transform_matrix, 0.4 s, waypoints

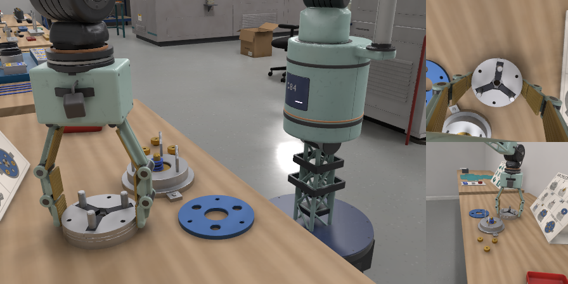R 968 538 878, 0 0 -100, 86 -51 0, 119. Camera 1084 1135 1231, -44 -82 -37, -88 48 -1
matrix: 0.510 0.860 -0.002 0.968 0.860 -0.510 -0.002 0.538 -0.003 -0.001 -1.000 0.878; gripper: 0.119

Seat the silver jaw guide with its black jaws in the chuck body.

matrix: 0.510 0.860 -0.002 0.959 0.860 -0.510 -0.002 0.529 -0.003 -0.001 -1.000 0.967; gripper: 0.111
